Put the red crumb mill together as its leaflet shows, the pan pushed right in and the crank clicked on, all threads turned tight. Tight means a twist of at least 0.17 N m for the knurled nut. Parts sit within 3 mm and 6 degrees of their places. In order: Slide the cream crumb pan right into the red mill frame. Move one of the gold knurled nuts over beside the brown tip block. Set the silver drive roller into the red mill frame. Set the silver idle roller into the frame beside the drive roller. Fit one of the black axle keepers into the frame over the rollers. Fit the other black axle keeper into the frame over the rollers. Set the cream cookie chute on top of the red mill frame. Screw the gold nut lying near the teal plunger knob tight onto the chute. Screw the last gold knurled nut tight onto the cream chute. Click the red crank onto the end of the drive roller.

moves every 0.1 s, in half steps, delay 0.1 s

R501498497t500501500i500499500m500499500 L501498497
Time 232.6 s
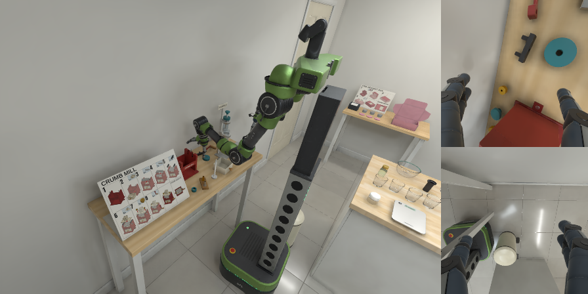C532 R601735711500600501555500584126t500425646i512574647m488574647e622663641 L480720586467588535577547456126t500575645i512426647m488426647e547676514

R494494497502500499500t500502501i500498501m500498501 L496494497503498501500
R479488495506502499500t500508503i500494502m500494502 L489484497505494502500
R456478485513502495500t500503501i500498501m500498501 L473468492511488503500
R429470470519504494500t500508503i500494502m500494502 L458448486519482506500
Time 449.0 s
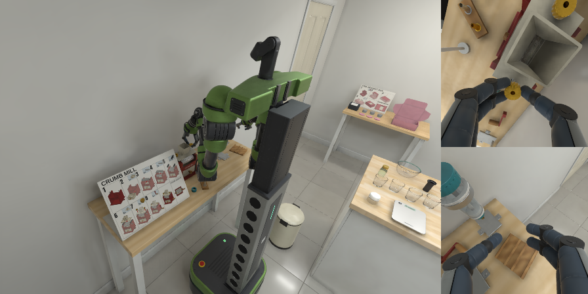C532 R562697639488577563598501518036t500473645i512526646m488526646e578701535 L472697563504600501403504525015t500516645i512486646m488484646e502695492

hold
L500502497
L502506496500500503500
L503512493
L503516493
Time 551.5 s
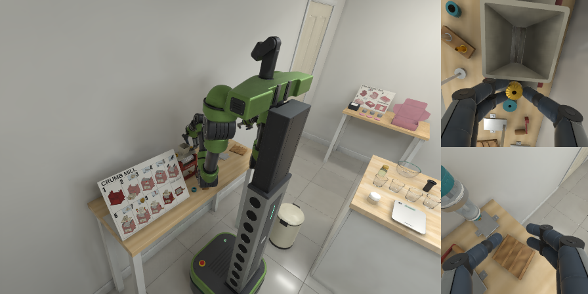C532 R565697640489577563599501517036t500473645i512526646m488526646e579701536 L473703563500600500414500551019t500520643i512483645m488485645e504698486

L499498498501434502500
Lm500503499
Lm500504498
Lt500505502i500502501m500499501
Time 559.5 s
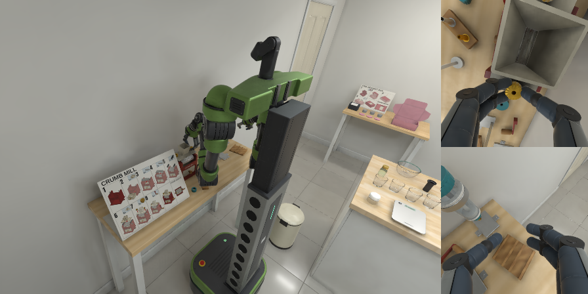C532 R565697640489577563599501517036t500473645i512526646m488526646e579701536 L473703563500600500415500553012t500517642i512487645m488488645e504698486

L499498496501550502500m500522489
L498498494500548500500
L498498494500534500500i500524488m500519490
hold
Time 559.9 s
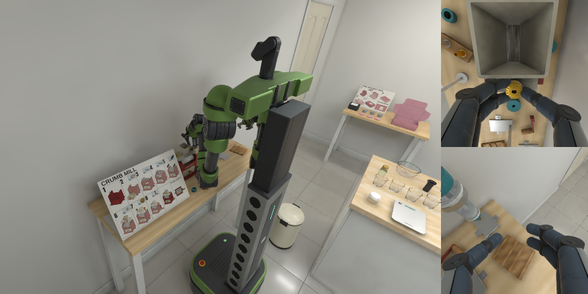C532 R565697640489577563599501517036t500473645i512526646m488526646e579701536 L473703564500600500433500574012t500517642i512486646m488490644e503698483

hold
Lt500475487m500518491
hold
Lt500480491i500519491m500513493
Lt500493498i500507498m500505498
Lt500501500i500499500m500499500
Lt500502500i500498500m500498500
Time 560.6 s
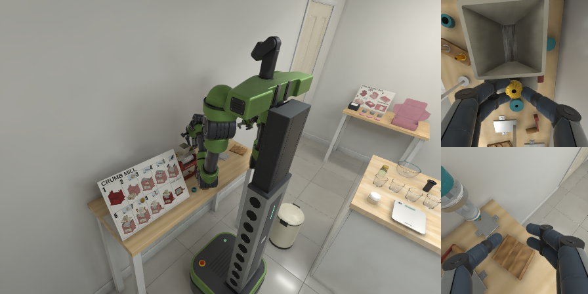C532 R565697640489577563599501517036t500473645i512526646m488526646e579701536 L473703564500600500434500575013t500518643i512485646m488489645e503698483

Lt500503500i500497500m500497500
hold
hold
Lm500499500
L498498497t500498500
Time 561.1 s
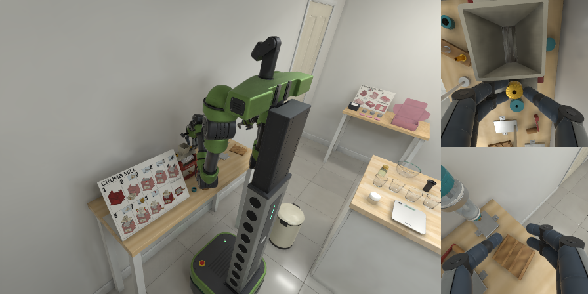C532 R565697640489577563599501517036t500473645i512526646m488526646e579701536 L473703563500600500435499576020t500521643i512482646m488485645e503698483

L498492497500494500500t500497499m500500499
L499484496500488500500
L499470496500476500500
L500458497500466500500t500502500i500495500m500497499
L501448502502462499500t500505502i500493500m500492501
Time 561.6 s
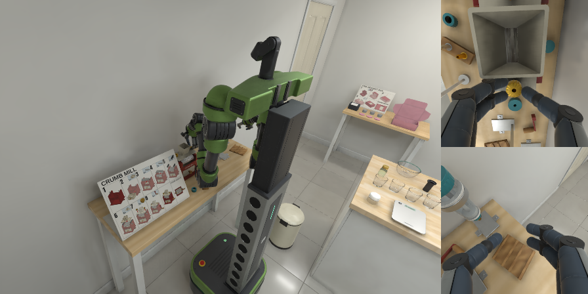C532 R565697640489577563599501517036t500473645i512526646m488526646e579701536 L472700563500600500428499569018t500518642i512482646m488484644e503698486

L503444508503462498500t500507503m500491502
L509454523508464491500t500506502i500495500m500493502
L517468540512466486500t500504501m500496501
L525484551517466480500
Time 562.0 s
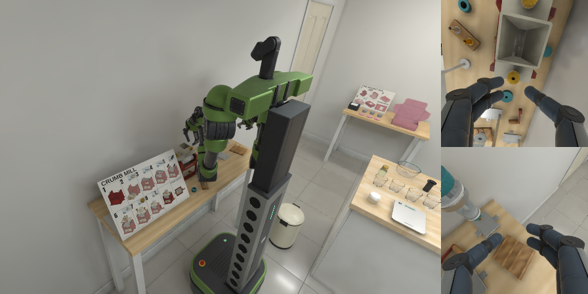C532 R565697640489577563599501517036t500473645i512526646m488526646e579701536 L473691566502600504414500551033t500525645i512475646m488476646e501695495

L532494556519466478500
L533500555520468477500
L535500554522468476500
L535500551522466476500
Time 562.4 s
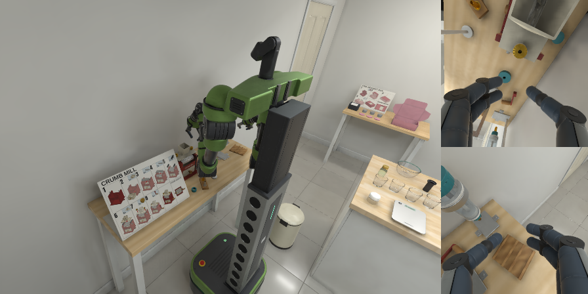C532 R565697640489577563599501517036t500473645i512526646m488526646e579701536 L478690575512598515407506535035t500526645i512474646m488475646e501693499

L534498549522466476500
L533496548522466476500
L532496546522466476500
L531494545520466477500
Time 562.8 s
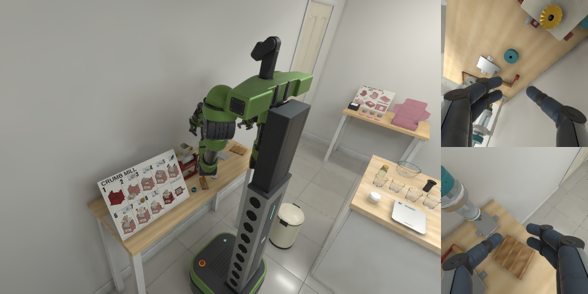C532 R565697640489577563599501517036t500473645i512526646m488526646e579701536 L486690586523592533403519515035t500526645i512474646m488475646e502692501

L529492543520466477500
L527490543520466477500
L525490541519466476500
L521488539519466476500
